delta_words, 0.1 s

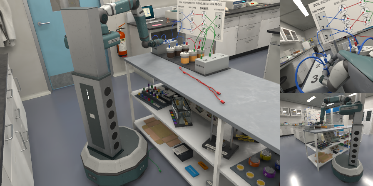R 133 532 2096, 5 40 91, 99 -15 1, 0, tips 21 36 106, 20 59 108, 6 45 63. Base. Camera 1437, -4 44 90, 100 8 0

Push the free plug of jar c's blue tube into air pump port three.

R left 3 down 13 near 1 tipright 1 close 1t499514492i502483491m500500499 B500500500
